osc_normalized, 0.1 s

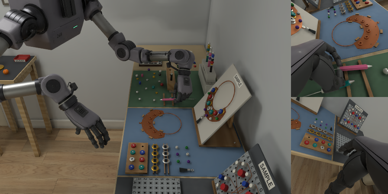R 431 -399 149, 0 0 -100, 100 0 0, 96, tips 15 -12 123, 26 105 124, 5 106 125, -16 106 122, -40 102 103. L 594 102 21, -32 -2 -95, -54 83 16, 1, tips 15 -34 108, 22 -55 109, 5 -44 66, -12 -41 59, -27 -39 54. Base. Camera 879 -974 777, -32 77 -55, 93 38 -1

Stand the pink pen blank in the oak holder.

[0.000, 0.000, 0.000, 0.000, 0.000, 0.000, -1.00, 0.000, 0.000, 0.000, 0.000, 0.000, 0.000, 0.000, 0.000, 0.000, 0.000, 0.000, 0.000, 0.000, 0.000, 0.000, -0.042, 0.050, 0.095, -0.005, -0.126, -0.024, 0.99, 0.000, 0.000, 0.000, 0.000, 0.000, 0.000, 0.000, 0.002, 0.006, 0.000, 0.000, 0.000, 0.000, 0.000, 0.000, 0.000, 0.000, 0.000]
